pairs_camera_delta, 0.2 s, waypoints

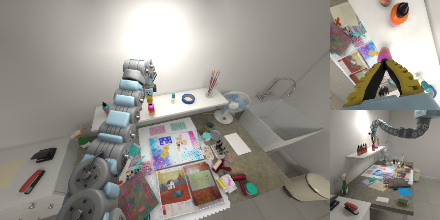R -99 -55 747, 0 67 74, -4 -74 67, 3. Base. Camera 1026, 0 -67 -74

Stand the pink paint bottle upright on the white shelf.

position x=+0 y=+0 z=+0 rotation rx=+0.0 ry=-0.1 rz=+0.0 grip=-3 | base forward=+52 left=-20 turn_left=+4.1
